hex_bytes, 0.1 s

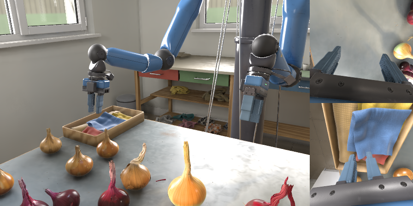R -254 353 1024, -12 98 -14, 95 7 -31, 25. L 282 309 772, -23 93 -30, -56 -38 -74, 90. Base. Camera 452, -1 31 95, 100 3 0

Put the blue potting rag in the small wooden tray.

7BB7E28267DE8348AFBCF8008008008008008000A3800800800
